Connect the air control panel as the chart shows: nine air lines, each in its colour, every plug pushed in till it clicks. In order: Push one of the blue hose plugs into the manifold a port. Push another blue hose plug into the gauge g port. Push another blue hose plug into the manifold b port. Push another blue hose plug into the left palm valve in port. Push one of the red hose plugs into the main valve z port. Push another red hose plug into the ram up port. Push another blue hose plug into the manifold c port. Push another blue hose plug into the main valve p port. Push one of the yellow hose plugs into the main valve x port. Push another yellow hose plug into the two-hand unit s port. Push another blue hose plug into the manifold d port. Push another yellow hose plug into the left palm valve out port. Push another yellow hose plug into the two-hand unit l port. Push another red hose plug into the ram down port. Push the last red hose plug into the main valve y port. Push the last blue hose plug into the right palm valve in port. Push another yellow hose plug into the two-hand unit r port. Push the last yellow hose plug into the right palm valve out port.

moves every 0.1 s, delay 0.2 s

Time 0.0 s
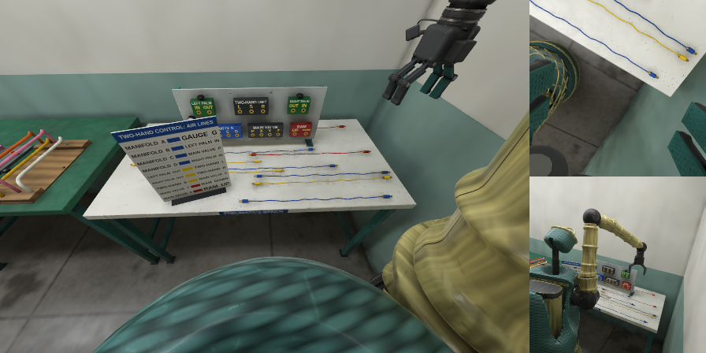C549 R595557365500600500596500528112e531451276 E484549

hold
R500498499
R500494500e500495500
R499489500e500488501
R499484500e500483501
R500480499e500481500
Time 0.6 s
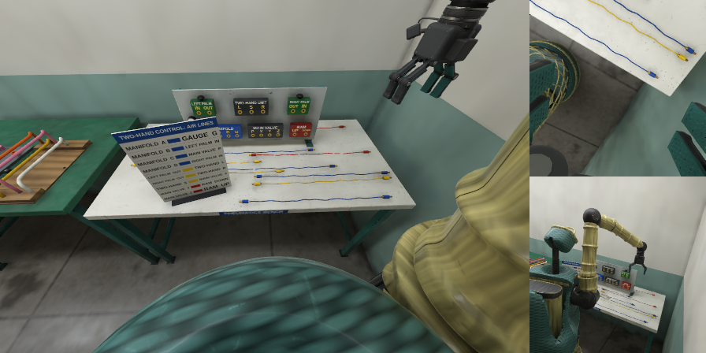C549 R595556365500600500596500528112e531451275 E484549

R500476499e500480498
R500475500e500480498
R499478500e500480499
R499480500e500480500
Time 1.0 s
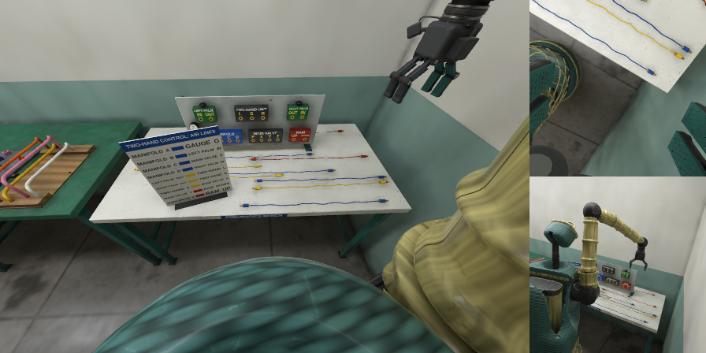C549 R595555365500600500596500528112e531451275 E484549

R500480500e500480500
R500480500e500480501
R500480500e500480500
R499481500e500480500
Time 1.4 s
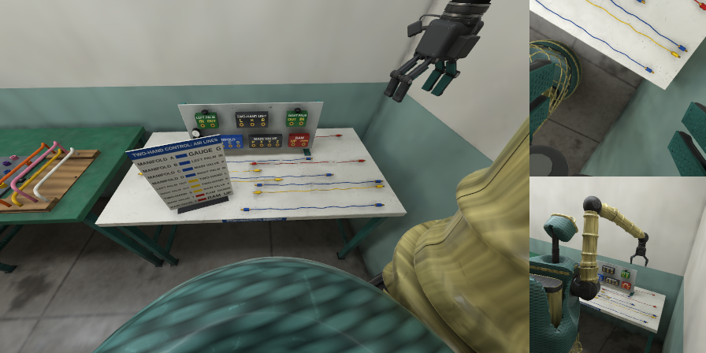C549 R595555365500600500596500528112e531451275 E484549

R499480500e500480500
R500479499e500480500
R500480499e500480500
R500481500e500480500
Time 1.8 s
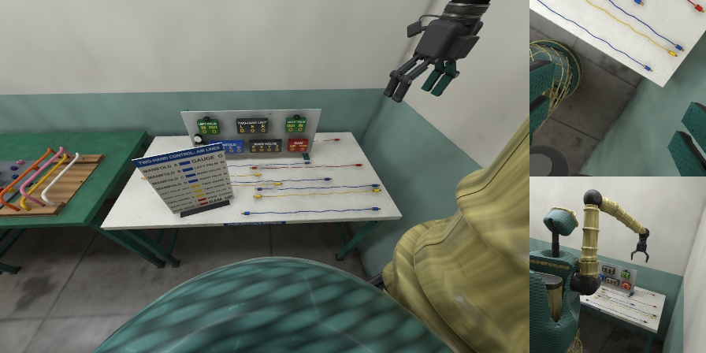C549 R595555365500600500596500528112e531451275 E484549

R499481500e500480501
R499479500e500480500
R500479500e500480500
R500480499e500480500
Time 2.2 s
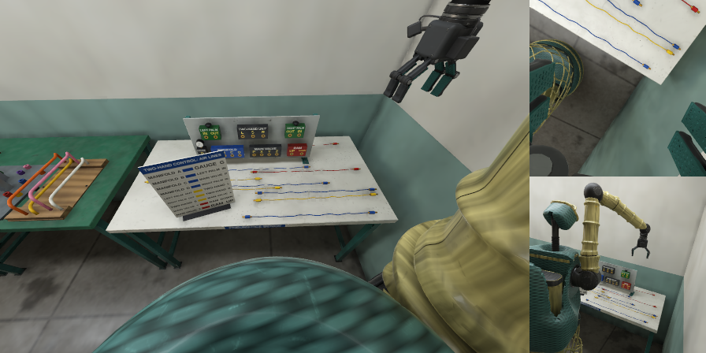C549 R595555365500600499596500528112e531451275 E484549

R500480499e500480500
R499480500e500480500
R499483500e500480501
R500488500e501482503
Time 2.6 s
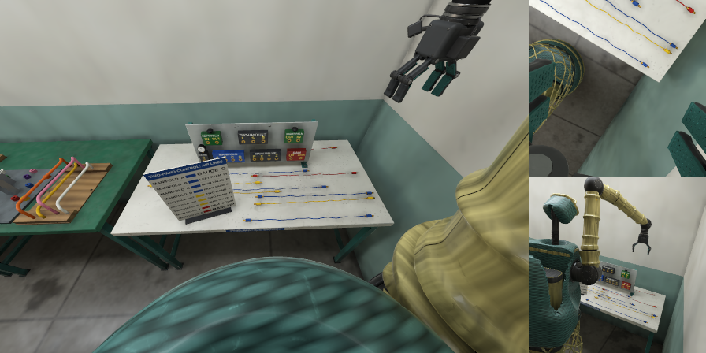C549 R595555365500600500596500528112e531451275 E484549

R500493500e501489502
hold
hold
hold
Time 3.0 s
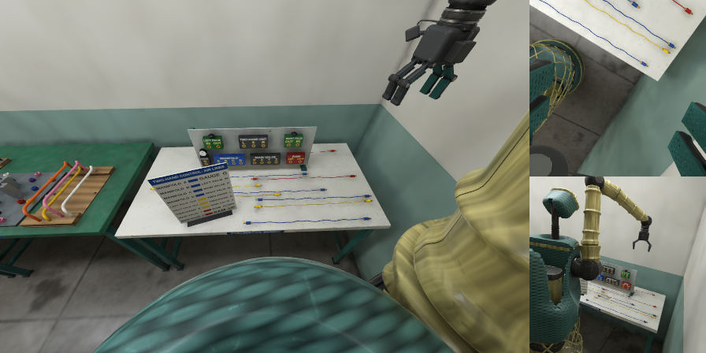C549 R595557365500600500596500528112e532451276 E484549

hold
hold
B502500503
B508500512
B516500526
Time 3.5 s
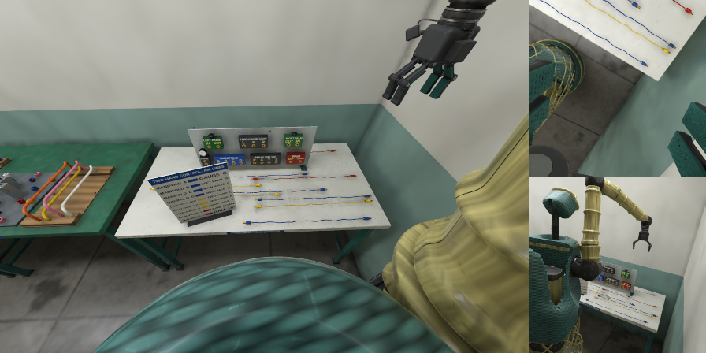C549 R595557365500600500596500528112e531451276 E484549

R496501504 B525501539
B532502551
B538502560
R497499501 B543503566
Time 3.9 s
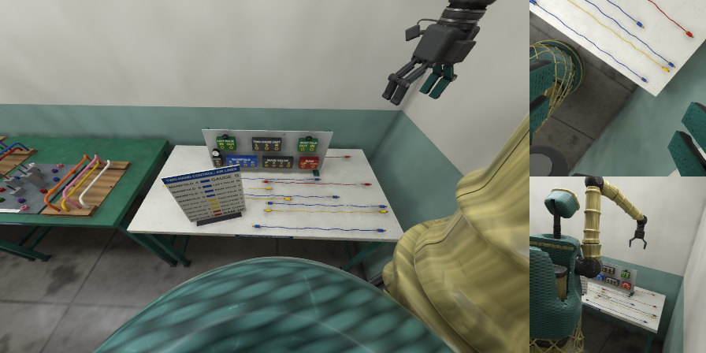C549 R595557365500600500596500528112e531451276 E484549

B545503570
B545503569
B544503567
B540502561
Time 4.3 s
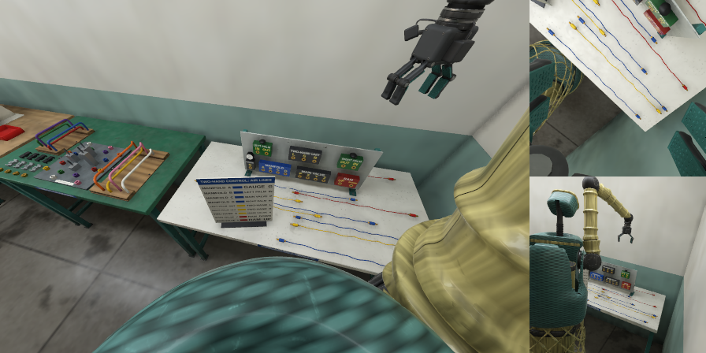C549 R595557366500600499596500528112e531451276 E484549

B535502552
R501498496 B528501543
B519501529
R502499496 B510500516
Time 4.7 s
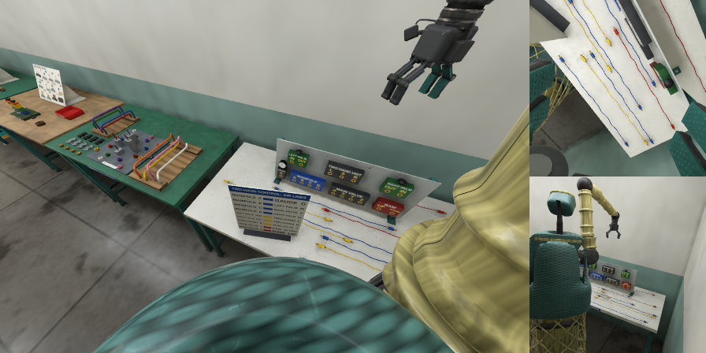C549 R595557365501600499596500528112e531451275 E484549

R503499495 B503500500
B500500485
B499500471
R501500500 B499500458
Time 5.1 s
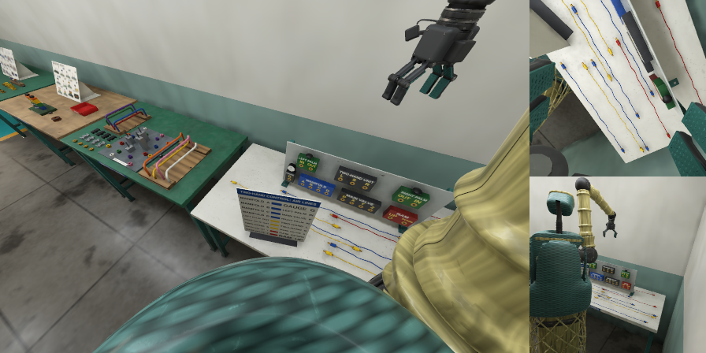C549 R595557365501600499596500528112e531451276 E484549

R501500500 B500500446
B500500437
R502500498 B499500431
B499500429
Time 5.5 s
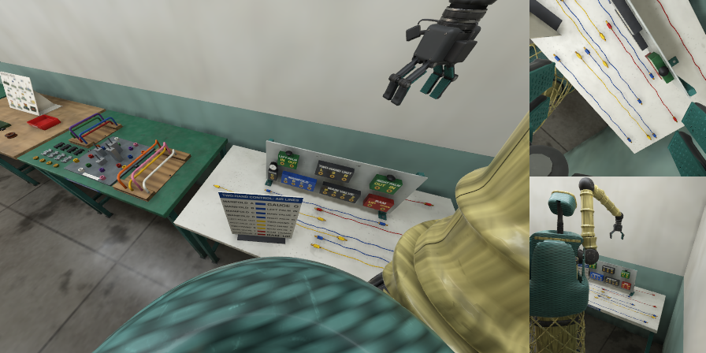C549 R596557365500600499596500528112e532451275 E484549

B500500431
B500500436
B500500443
R498499500 B500500454
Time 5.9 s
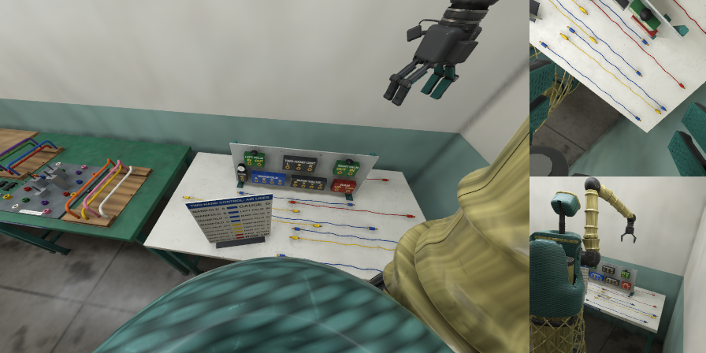C549 R596557365500600500596500528112e532451275 E484549

B500500467
B500500481
R497500501
R497500502
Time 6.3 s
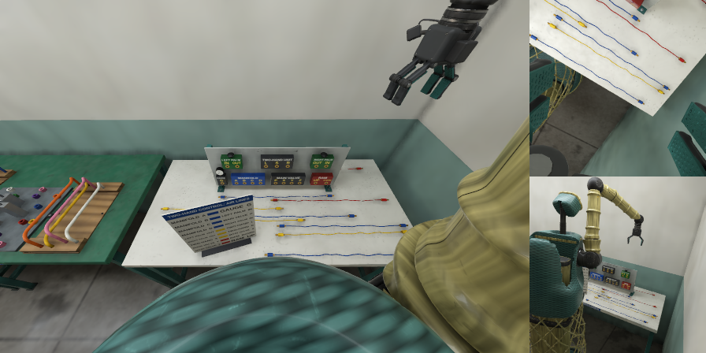C549 R596557365500600500596500528112e532451276 E484549

hold
hold
hold
hold
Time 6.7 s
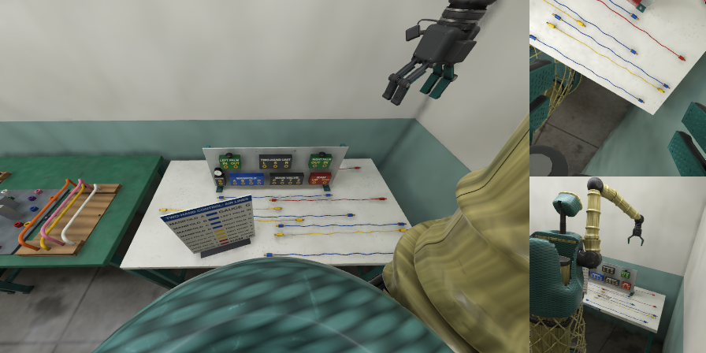C549 R596557365500600500596500528112e532451276 E484549

R499502500499501501500
R498507499499502502500
R498513499498503503500
R497519498496504504500
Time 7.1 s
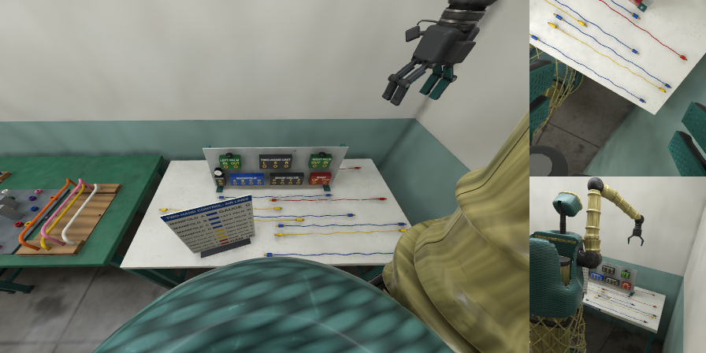C549 R595558365499600499596502527112e533451277 E484549

R496523497495506505500
R496527496494508506500
R495532494493509508500
R493536492491510509500
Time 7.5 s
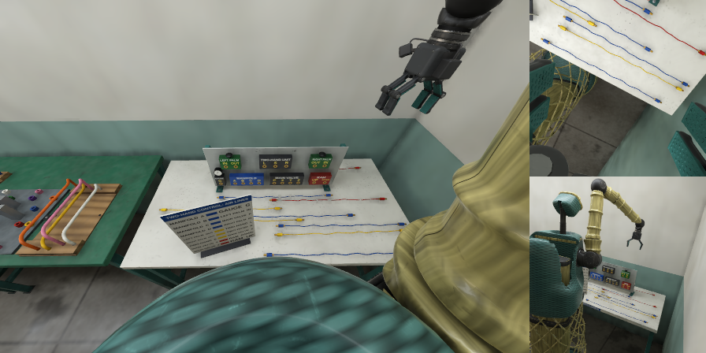C549 R594568364491599492598511517112e537453284 E484549

R492539490490512509500e524507529
R491541489489513509500e526509530
R490542487488514509500e527512533
R489544487488515509500
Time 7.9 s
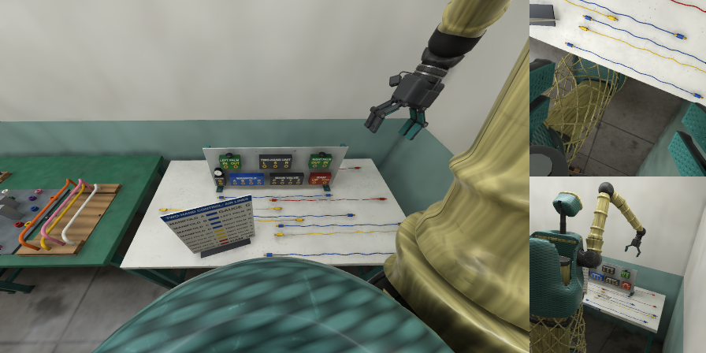C549 R590586360475595480597525497112e547456297 E484549

R490546490490516508500
R493548496493517505500e533518532
R497551503497517501500e536518529
R501554510501518498500e536520527
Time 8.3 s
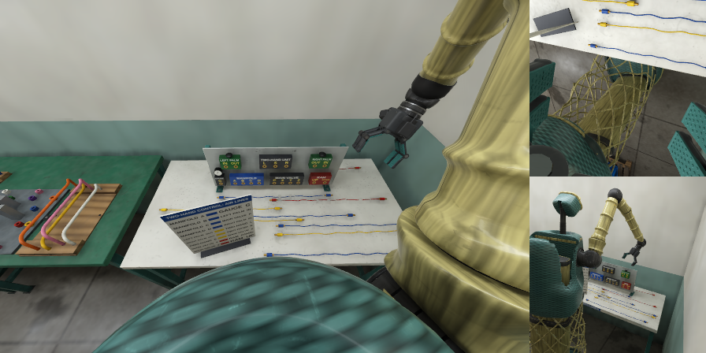C549 R586606356459587474589533469112e560463313 E484549

R505555515503519495500e536521524
R508555517504520492500e536521521
R510553515504521491500e535521519
R512551511504521491500e534522517
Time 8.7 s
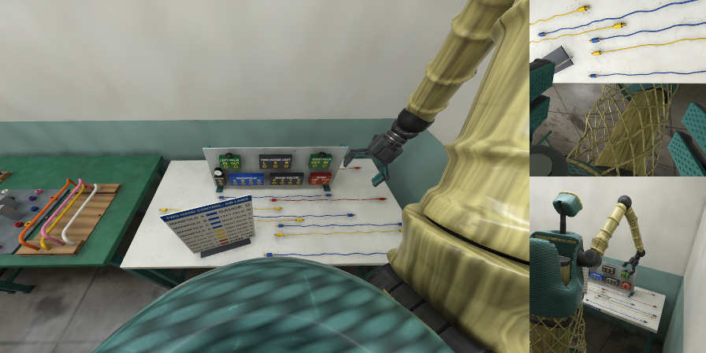C549 R588631361458590487579529445112e576473325 E484549

R513548507503521490500e534523514
R514546503502521490500e534524512
R515543500501521490500e534524511
R516541496500521490500e533524510
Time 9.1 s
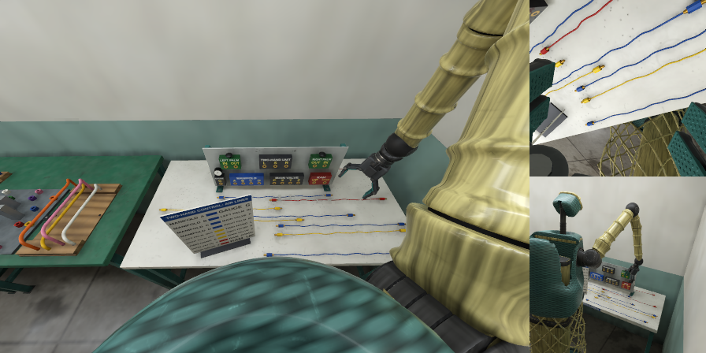C549 R593654365469595502560521423112e591484333 E484549

R517537492499520490500e531524508
R516534488498518490500
R515530487498517490500
R514526485498516490500
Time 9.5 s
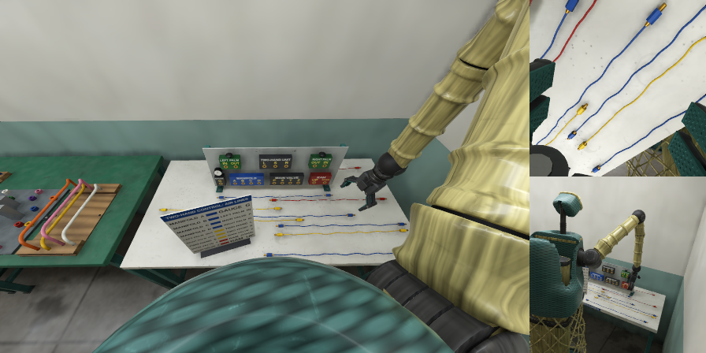C549 R601671362484598506537512408112e604496338 E484549

R513522484498514491500
R511520484497513492500
R509517485497511493500
R508513486498509494500
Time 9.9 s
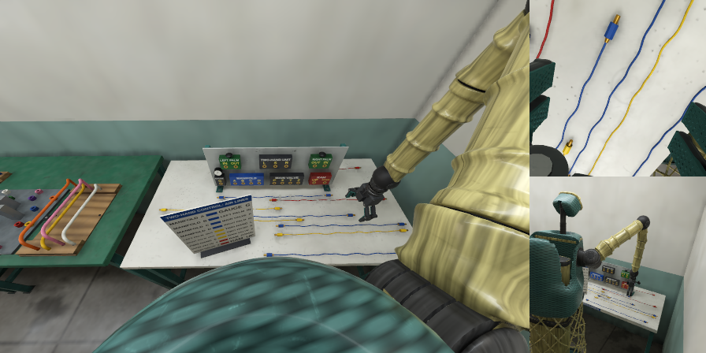C549 R606682355498600504516505401112e613505340 E484549

R507510487498508495500
R505507490498506496500
R503505493499504498500
R501502497499502499500e506504498
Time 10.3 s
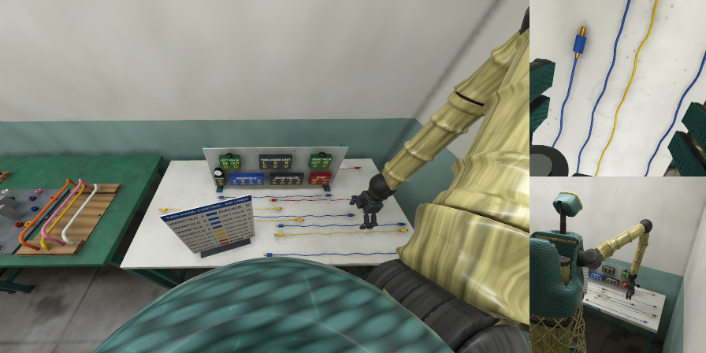C549 R610687350506600501504501400112e618510341 E484549

Re501501500
R499500500e498500502
R499500499
hold
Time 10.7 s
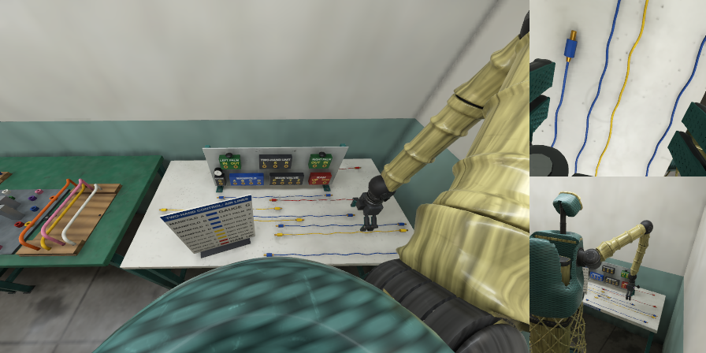C549 R610688349507600500502500400112e620511340 E484549

R500500501500500500460
R499506508500500500460
R499512517500500500460
R499520527500500500460
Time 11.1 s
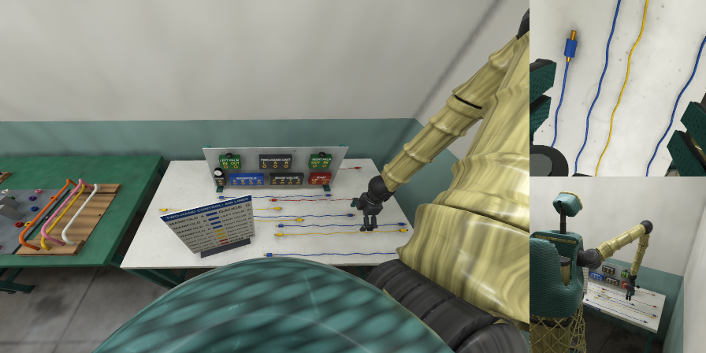C549 R610689351507600500502500400094e619513342 E484549

R498524533501500500460
R498523531501500500473
R499518525
R499512518
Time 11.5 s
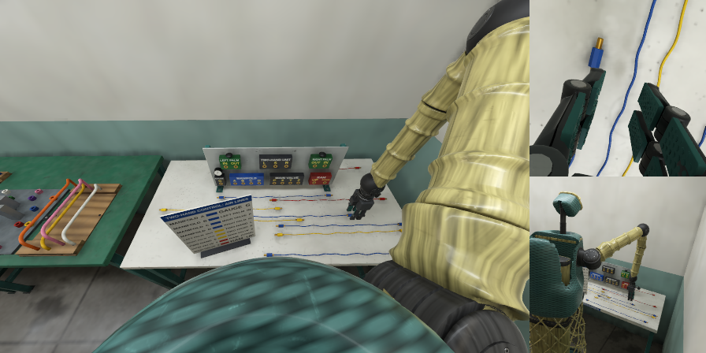C549 R610699363507600500502500400029e608522354 E484549

R499507512
R499503506
hold
hold
